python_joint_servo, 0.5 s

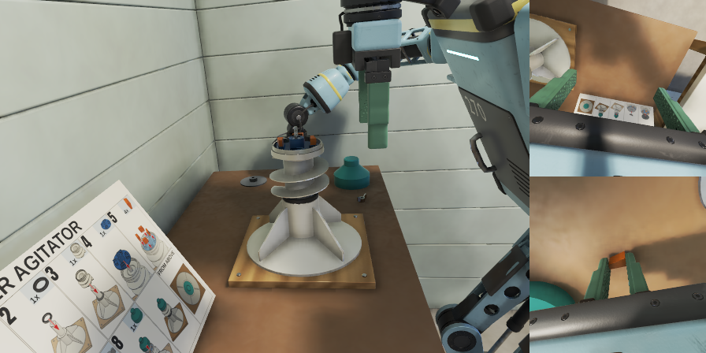R joints 110 61 -118 78 -85 57 -44, 498 -488 24, 0 1 -100, 86 -51 -1, 23. L joints 11 131 35 131 130 -75 53, 341 265 380, 0 0 -100, 0 100 0, 110. Torso joints 418. Base. Camera 394 762 507, 17 -92 -36, -99 -14 -9
right.servo_j([1.913, 1.068, -2.064, 1.357, -1.479, 0.990, -0.764])
right.gripper.move(0.023)
left.servo_j([0.191, 2.281, 0.603, 2.282, 2.261, -1.314, 0.929])
left.gripper.move(0.110)
torso.move(0.418)
base.move(0.000, 0.000, 0.000)

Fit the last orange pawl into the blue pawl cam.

right.servo_j([2.000, 1.116, -2.045, 1.465, -1.514, 1.083, -0.733])
right.gripper.move(0.000)
left.servo_j([0.192, 2.280, 0.603, 2.282, 2.260, -1.314, 0.929])
